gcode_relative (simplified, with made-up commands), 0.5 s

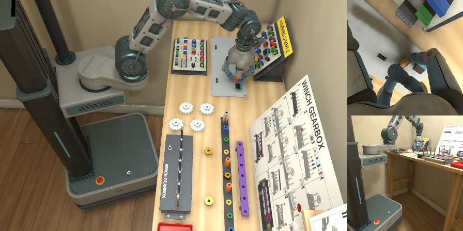R 605 -165 828, 0 0 -100, -42 -91 -1, 84, tips 0 -126 136, 18 0 156, 0 -23 110, -18 0 156. Base. Camera 114 -912 1725, 17 57 -81, 96 -29 -1

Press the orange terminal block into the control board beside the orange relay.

G91 G1 X-0.5 Y0.5 Z23.4
